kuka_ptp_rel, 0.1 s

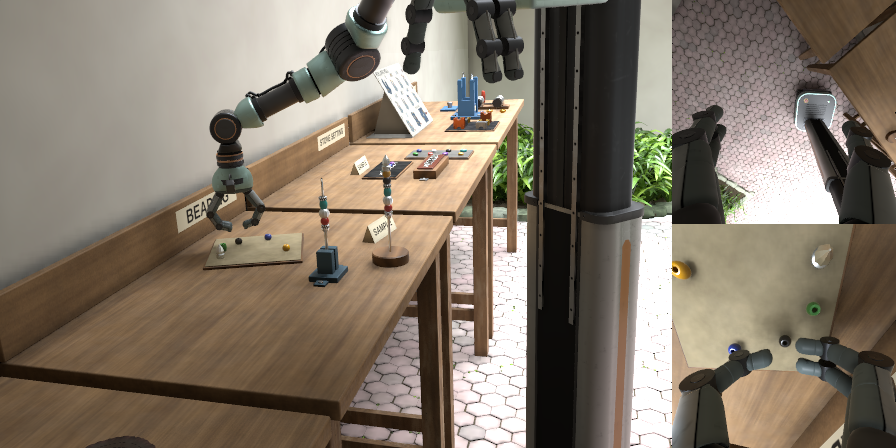R joints -1 42 60 47 -68 -3, 355 -577 43, 0 0 -100, 95 -32 0, 22, tips 0 -20 130, 12 19 131, -12 19 130. L joints -18 137 122 123 -51 118, 412 361 448, 0 0 -100, 0 -100 0, 126, tips 0 75 145, 12 -74 147, -12 -74 147. Torso joints 926. Base. Camera 819 946 501, -41 -87 -28, -90 44 -7

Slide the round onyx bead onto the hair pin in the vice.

R: PTP_REL {A1 0.05, A2 -0.02, A3 -0.05, A4 -0.04, A5 -0.01, A6 -0.02}
L: PTP_REL {A1 -0.06, A2 0.05, A3 -0.05, A4 0.06, A5 0.04, A6 -0.06}
